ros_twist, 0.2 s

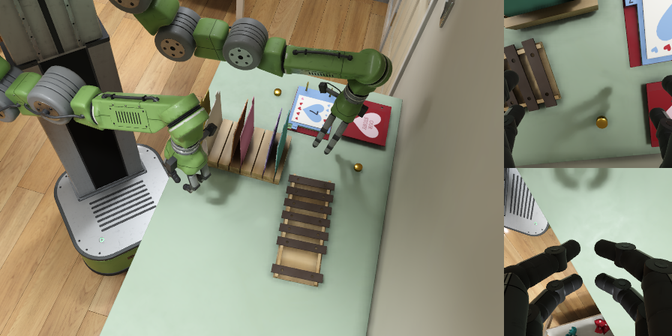R 462 132 228, -5 -2 -100, 94 35 -6, 12, tips 19 -14 147, 18 14 147, -18 14 146, -18 -14 146. L 468 570 148, -8 -16 -98, -52 85 -9, 126, tips 18 76 145, 18 -72 146, -18 -72 146, -18 72 146. Base. Camera 1005 -65 1219, -43 30 -85, 50 87 6

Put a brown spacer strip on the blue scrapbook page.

right_twist: {linear: {x: 0.000, y: 0.000, z: 0.000}, angular: {x: 0.00, y: 0.00, z: 0.00}}
right_gripper: {position: 0.012}
right_thumb: {thumb_x: 0.000, thumb_y: 0.000, thumb_z: 0.000}
right_index: {index_x: 0.000, index_y: 0.000, index_z: 0.000}
right_middle: {middle_x: 0.000, middle_y: 0.000, middle_z: 0.000}
right_ring: {ring_x: 0.000, ring_y: 0.000, ring_z: 0.000}
left_twist: {linear: {x: 0.209, y: -0.175, z: 0.048}, angular: {x: -0.11, y: 0.08, z: 1.47}}
left_gripper: {position: 0.126}
left_thumb: {thumb_x: 0.000, thumb_y: 0.022, thumb_z: -0.010}
left_index: {index_x: 0.000, index_y: -0.036, index_z: -0.014}
left_middle: {middle_x: 0.000, middle_y: -0.035, middle_z: -0.014}
left_ring: {ring_x: 0.000, ring_y: 0.037, ring_z: -0.014}
cmd_vel: {linear: {x: 0.000, y: 0.000}, angular: {z: 0.00}}
